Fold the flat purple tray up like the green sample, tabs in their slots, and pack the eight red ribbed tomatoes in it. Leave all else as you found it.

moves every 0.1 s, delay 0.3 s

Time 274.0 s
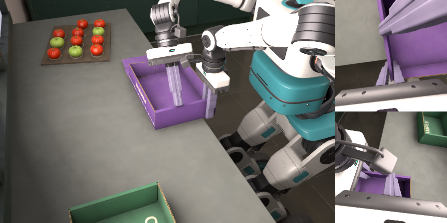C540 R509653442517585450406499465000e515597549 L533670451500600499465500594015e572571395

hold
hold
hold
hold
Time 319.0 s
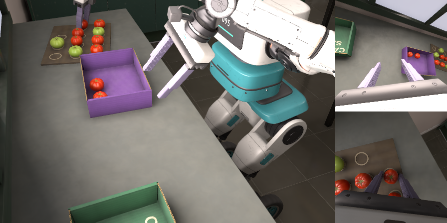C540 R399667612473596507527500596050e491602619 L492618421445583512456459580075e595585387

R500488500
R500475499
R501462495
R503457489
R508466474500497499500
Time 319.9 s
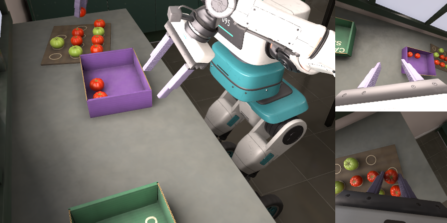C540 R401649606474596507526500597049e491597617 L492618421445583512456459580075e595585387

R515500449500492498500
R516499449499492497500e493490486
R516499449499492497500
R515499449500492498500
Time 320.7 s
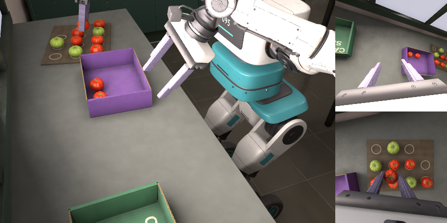C540 R414647562479598502501498600049e486591608 L492618421445583512456459580075e595585387

R515499449500493498500e492490470
R515499449500493498500
R515499450499492498500
R515500450499492498500
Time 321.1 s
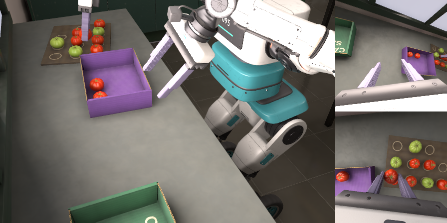C540 R421647540482598499489499599049e482588597 L492618421445583512455459580075e595585387

R515505452500492498500
R510521465500494499500
R505537480
R502542493
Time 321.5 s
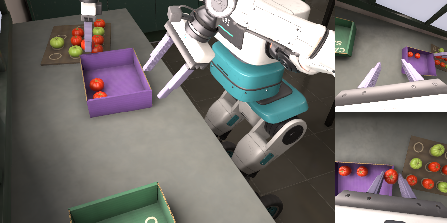C540 R428646518485599497478499598049e478585583 L492618421445583512455459580075e595585387

R501536498e496512502
R500526500e497509502
R500517501500500500512e498506501
R500508501e500501501
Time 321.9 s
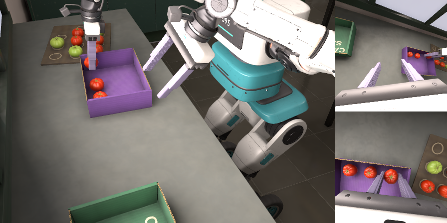C540 R431660507486599497473499596049e475590576 L492618421445583512456459580075e595585387

hold
hold
R500500500
hold
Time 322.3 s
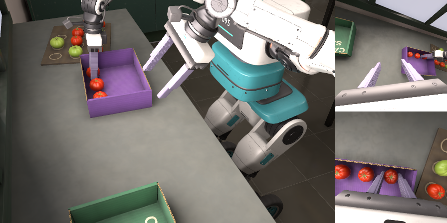C540 R431668507486599497473500596057e475593576 L492618421445583512456459580075e595585387

hold
hold
hold
hold
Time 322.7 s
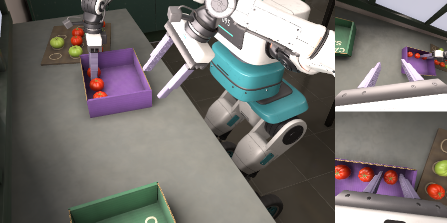C540 R431668507486599497473500596061e475593576 L492618421445583512456459580075e595585387

hold
R500489500
R500475500
R500461501
R498455505
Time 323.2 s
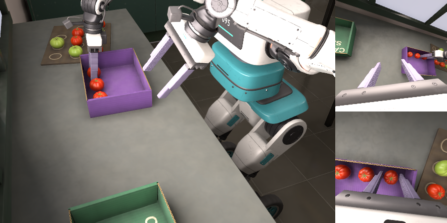C540 R431668507486599497473500596061e474593576 L492618421445583512456459580075e595585387

R492464520499500501500
R486479536499501501500
R482493547500502502500
R481500549500502502504
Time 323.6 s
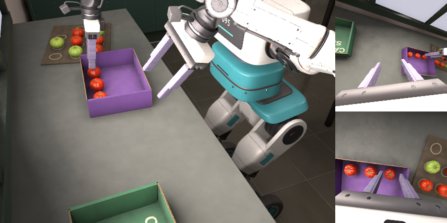C540 R431653508486599497473500596061e477587576 L492618420445583512456459580075e595585387

R482503549500501502500
R481504550500501503500e509506532
R481504549500502503500e510506529
R481503549500502502500e510508526
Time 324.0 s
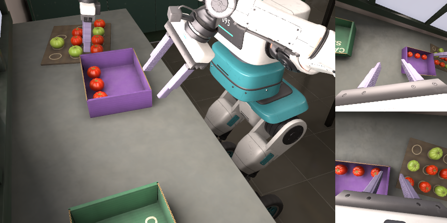C540 R423648526484599496475500597061e479588590 L492618421445583512456459580075e595585387

R481503549499502502500e509509524
R481503550500502503500
R481503550500502503500
R482503549500501502503
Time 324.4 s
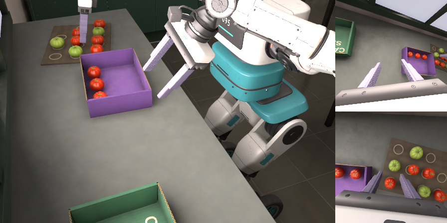C540 R415649548480598495477500597065e483591602 L492618420445583512456459580075e595585387

R481503549500501502500
R482502547500502503500
R485502538
R489501528500501502500
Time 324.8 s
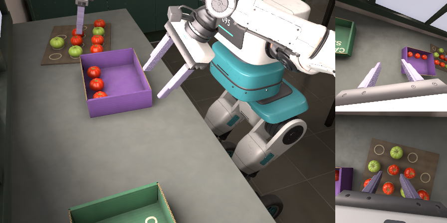C540 R407650569476597495479500598065e487595611 L492618421445583512456459580075e595585387

R494501515
hold
hold
hold
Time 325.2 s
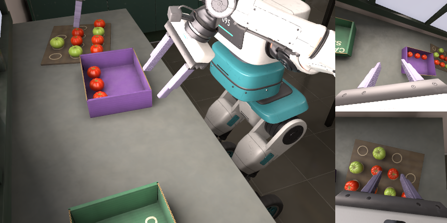C540 R400651586473596494481500598068e488598615 L492618421445583512456459580075e595585387

hold
R500508500
R499517500
R498525500
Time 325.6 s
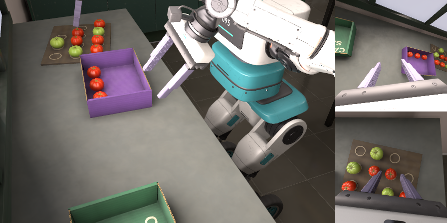C540 R400651588473596495481500598068e488598615 L492618421445583512456459580075e595585387

R498528500e499505501
R498526501
R499520500
R500512500
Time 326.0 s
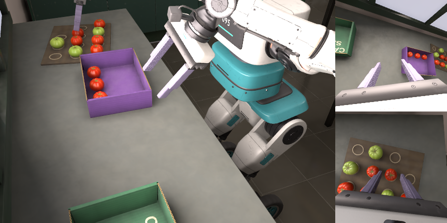C540 R399658587473596495481500598068e488601616 L492618421445583512456459580075e595585387

hold
hold
R500500500500500500481
hold
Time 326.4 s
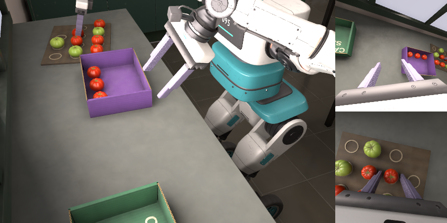C540 R399667588473596495481500598068e488603616 L492618421445583512456459580075e595585387

hold
hold
hold
hold
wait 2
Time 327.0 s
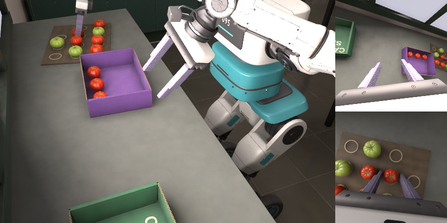C540 R399667588473596495481500598053e488603616 L492618421445583512456459580075e595585387

R500488500
R500475499
R502462495
R505457490
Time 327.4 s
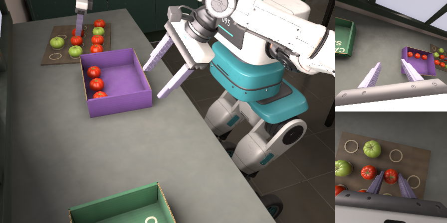C540 R399667588473596495481500598050e488603616 L492618421445583512456459580075e595585387

R513466477500498499500
R520481462501496498500
R524493455501495498500
R525498453501495498500e499491494
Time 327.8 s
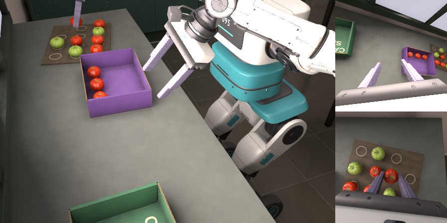C540 R401650584473596495481500598050e488598615 L492618421445583512456459580075e595585387

R525499453500495498500
R525499453500495498500
R525500453500495498500
R525500453500495498500
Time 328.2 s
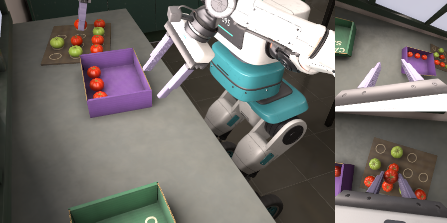C540 R411647565476597495474499597050e488594613 L492618421445583512456459580075e595585387

R525499453500496498500e493488480
R525499453500496498500
R525498454500495498500
R525499454500495498500
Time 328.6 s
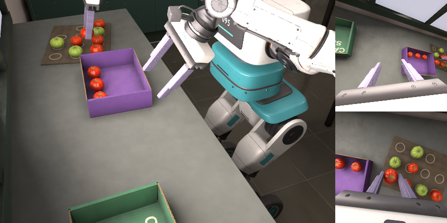C540 R422647544478597493467499594050e485591607 L492618421445583512455459580075e595585387

R525499454501495498500
R526499453501495498500
R525499453500495498500
R525499453500495498500e496491466
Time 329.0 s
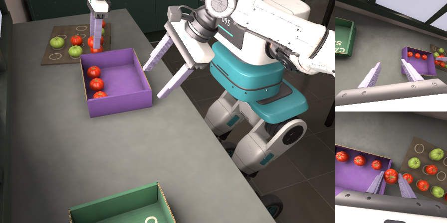C540 R433647524481598493461499592050e482587596 L492618421445583512455459580075e595585387

R525499453500495498500e498491464
R525499454500496498500
R525500454500496498500
R523505456500495498500
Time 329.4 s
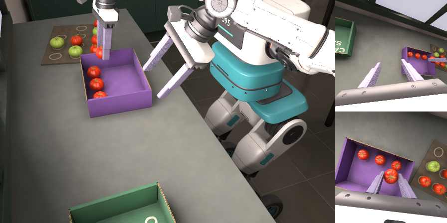C540 R444646504485599493454499589050e479583582 L492618421445583512455459580075e595585387

R517521468
R510537482500498500500
R504541492
R501536498
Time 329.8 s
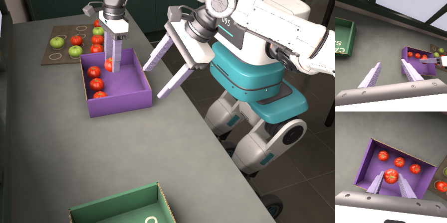C540 R456650483488599493448500585050e478583562 L492618420445583512455459580075e595585387

R500526500499500500500
R499517501499500500512
R500509500
hold
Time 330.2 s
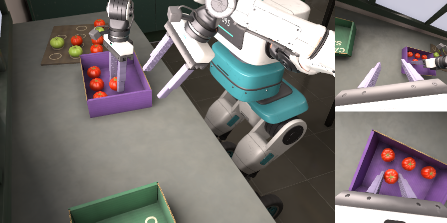C540 R457665481488599493447499585050e476588560 L492618420445583512456459580075e595585387

hold
hold
hold
hold
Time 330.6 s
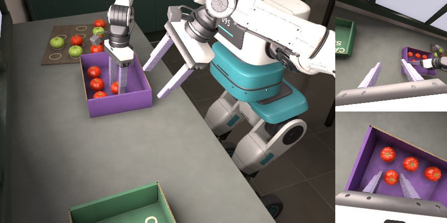C540 R457668481488599492447500585062e476590560 L492618421445583512456459580075e595585387

hold
hold
R500488500
R500474501e505486501
R499461502
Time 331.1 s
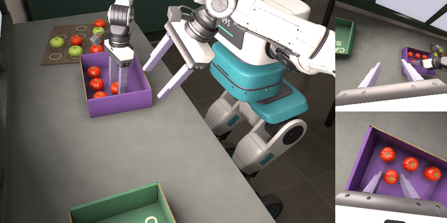C540 R457668481488599492447500585062e476590560 L492618421445583512456459580075e595585387

R498455506
R494465522501499499500
R490479539
R487493549501499498500
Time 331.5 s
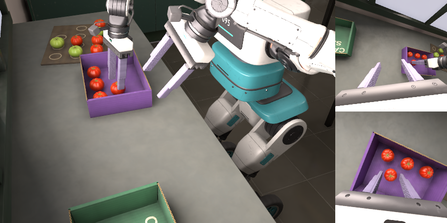C540 R456658482488599492447500585062e477585561 L492618421445583512456459580075e595585387

R486500551501498498500
R486502552501498499500
R486502552502498499500e507505541
R486502552502498498500e509506539
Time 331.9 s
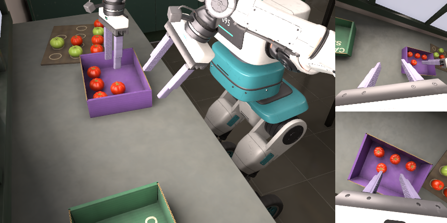C540 R453647496490599493446500584062e478583574 L492618421445583512456459580075e595585387

R486503552502498498503e509509536
R486503552502498499500
R487502552501498499500
R486502552501498499500
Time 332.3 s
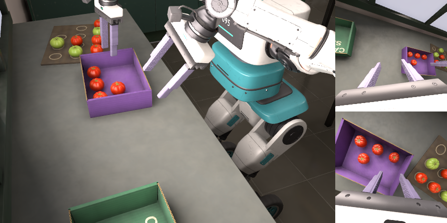C540 R446648519492599494443500582062e481586592 L492618421445583512456459580075e595585387

R486502552502499498500
R486502551502499498500
R486502551502498499500e513507521
R486502552502498499500
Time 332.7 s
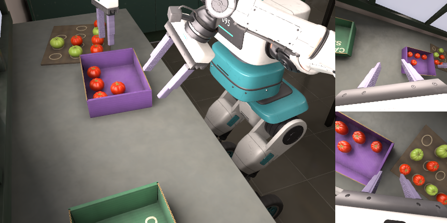C540 R440649542494600495441500580065e486591607 L492618421445583512456459580075e595585387

R486502552501498499500
R486503552501498499500
R486502552502498499500
R486501552502498499500
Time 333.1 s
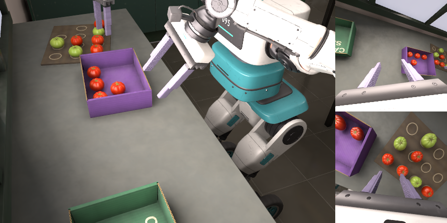C540 R434650564496600497439500579065e491595617 L492618421445583512456459580075e595585387

R486502551502498499500
R486502551
R486502550502499499503e500498499
R489502541
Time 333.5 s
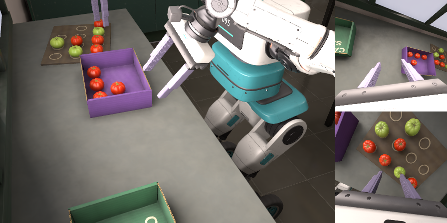C540 R428651587498600498436500577065e494600622 L492618420445583512456459580075e595585387

R491500529501499500500
R495500515501499500500
R498500505
hold
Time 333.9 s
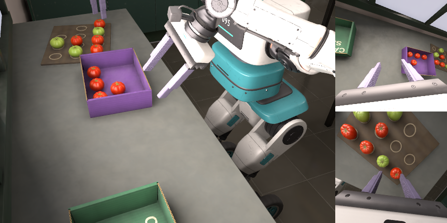C540 R422652608500600499435501576065e494600622 L492618421445583512456459580075e595585387

hold
hold
hold
R500508499
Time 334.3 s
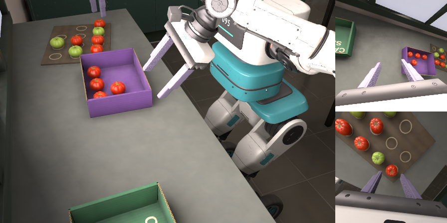C540 R421652612500600500434500575068e494600621 L492618421445583512456459580075e595585387

R499518500
R499526501
R499528500
R499525500
R499520500
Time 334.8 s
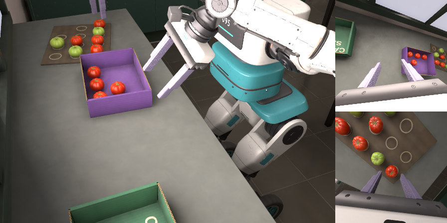C540 R421655612500600500434500575068e494601622 L492618420445583512456459580075e595585387

R500512500
hold
hold
R500499500500500500481
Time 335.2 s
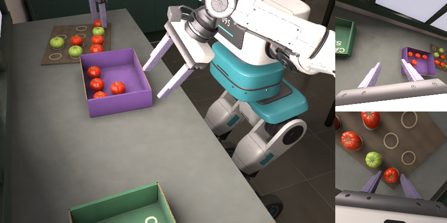C540 R420666612500600500434500575068e494605623 L492618421445583512456459580075e595585387

hold
hold
hold
hold
hold
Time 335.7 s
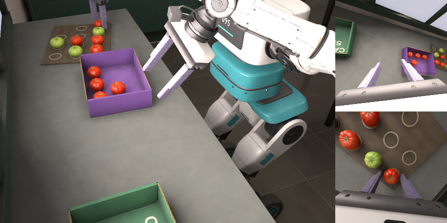C540 R420667612500600500434500575068e494605624 L492618421445583512456459580075e595585387

hold
hold
R500488500
R500474499
R501461494
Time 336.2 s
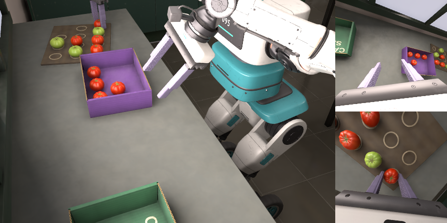C540 R420667612500600500434500575051e494605623 L492618421445583512456459580075e595585387

R503456487
R508467471e500485495
R512483456500501500500
R514494449500502500500
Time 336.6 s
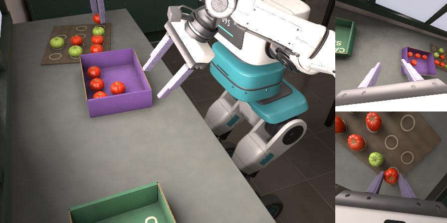C540 R420657611500600500434500575051e494602622 L492618421445583512456459580075e595585387

R514498447500502500500
R514499447500502499500
R514499447499502499500
R514499447e492490486
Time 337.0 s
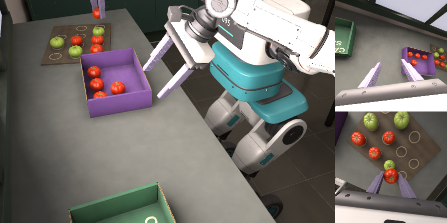C540 R426648591500600500436499576051e493597620 L492618421445583512456459580075e595585387

R514499447499502500500
R514498447
R514499447500502500500
R514499448
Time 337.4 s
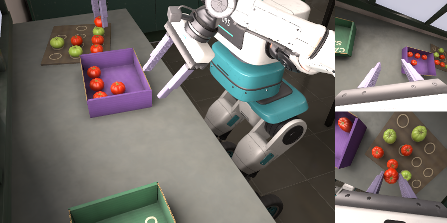C540 R431647571500600500437500578051e490595616 L492618421445583512455459580075e595585387

R514499448499501500500e488489472
R514499447499502500500e489488469
R514498447e490489466
R514499447499501500500e490491464
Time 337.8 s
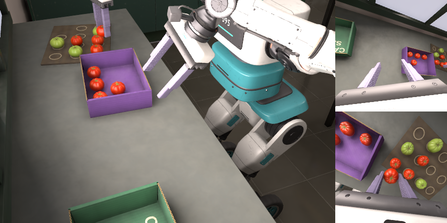C540 R438647548500600501440499580051e485591605 L492618421445583512455459580075e595585387

R514499448499502499500e492492462
R514499448
R513504450500502500500
R510520462
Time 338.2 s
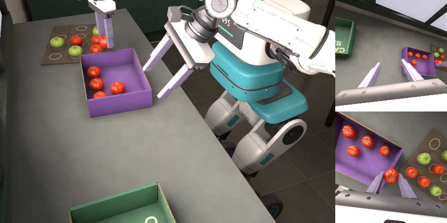C540 R444646525500600501441499581051e480586590 L492618420445583512455459580075e595585387

R506537477
R502543491
R500539498
R500528500
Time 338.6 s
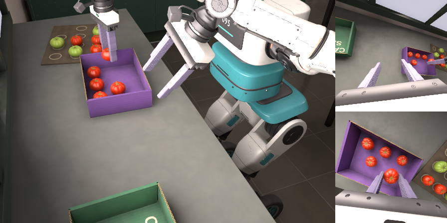C540 R450650504500600501444499583051e477585574 L492618420445583512455459580075e595585387

R500518500499500500512
R499508500
hold
hold
